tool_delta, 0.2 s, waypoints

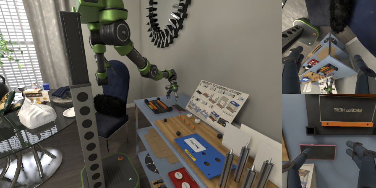R 282 494 1197, -8 100 2, -42 -6 91, 90, tips 0 -55 145, 12 52 147, -12 52 147. L -351 329 1544, 28 94 -19, 56 0 83, 126, tips 0 75 145, 12 -74 147, -12 -74 147. Base. Camera 582, -1 34 94, 100 2 0

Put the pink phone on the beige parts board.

R488488498504500456500t500500500i500500500m500500500 L500500500 B500500500
